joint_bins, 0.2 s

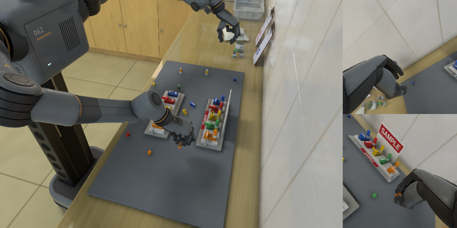R joints 84 47 -110 104 35 -38 87, 594 -19 89, 1 0 -100, 92 39 1, 8, tips 17 34 124, 24 57 125, 6 59 124, -13 40 59. L joints 68 99 -80 100 78 -43 39, 607 503 249, 0 0 -100, -98 -21 0, 30, tips 17 -24 123, 26 -70 125, 6 -70 125, -13 -40 67. Torso joints 700. Base. Camera 786 -545 755, -29 66 -69, 92 40 0

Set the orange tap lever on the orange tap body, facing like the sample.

126 127 131 154 111 102 150 0 128 128 128 128 128 128 128 128 128 128 129 127 128 128 128 128 128 128 128 80 128 128 128 128 128 128 128 128 128 128 128 128 128 128 128 128
